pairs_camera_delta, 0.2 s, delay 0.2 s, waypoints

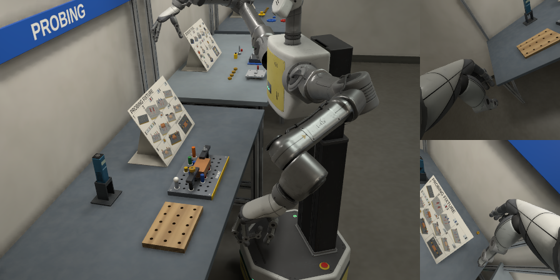R -200 -491 2030, 6 87 49, -98 14 -14, 104, tips 9 -10 133, 25 112 135, 7 113 135, -11 113 131. L 117 248 1063, 5 87 49, 100 -1 -10, 33, tips 15 -26 134, 25 -75 136, 7 -75 135, -11 -44 71. Base. Camera 1000, -5 -87 -48

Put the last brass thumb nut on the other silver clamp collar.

R: position x=+0 y=+0 z=+1 rotation rx=-0.2 ry=-0.1 rz=+0.2 thumb thumb_x=+0 thumb_y=+0 thumb_z=+0 | L: position x=+0 y=-1 z=+0 rotation rx=-0.2 ry=+0.0 rz=+0.1 grip=-1 thumb thumb_x=+0 thumb_y=+0 thumb_z=+0 middle middle_x=+0 middle_y=+0 middle_z=+0 ring ring_x=+0 ring_y=+0 ring_z=+0 | base forward=+22 left=+25 turn_left=+3.4
